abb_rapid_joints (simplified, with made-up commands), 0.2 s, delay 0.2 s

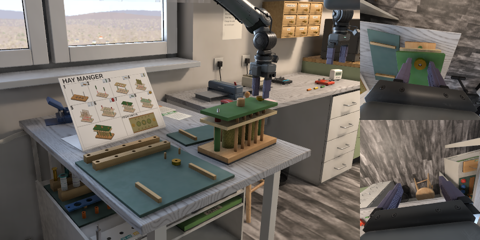R joints 63 73 -85 142 -83 -21 157, 254 -299 1042, 0 0 -100, 0 100 0, 94. L joints 81 40 -124 128 -61 -29 -99, 269 191 948, 0 1 -100, -100 1 0, 42. Torso joints 579. Base. Camera -606 1207 1253, 78 -55 -30, -58 -81 0
T_ROB_R: MoveAbsJ [63.5,73.3,-85.0,142.2,-83.1,-20.8,157.3], v10, fine, tool0;
T_ROB_R: g_MoveTo 94.0;
T_ROB_L: MoveAbsJ [81.4,40.1,-124.2,127.7,-60.9,-28.9,-98.6], v10, fine, tool0;
T_ROB_L: g_MoveTo 42.4;
Set_torso [578.8];
Set_base [0.0,0.0,0.0];

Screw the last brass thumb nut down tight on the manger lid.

T_ROB_R: MoveAbsJ [63.5,73.3,-85.1,142.1,-83.1,-20.8,157.2], v10, fine, tool0;
T_ROB_L: MoveAbsJ [84.6,43.4,-124.3,131.1,-62.3,-27.4,-93.4], v80, fine, tool0;
T_ROB_L: g_MoveTo 52.4;
Set_base [0.1,-0.2,0.0];
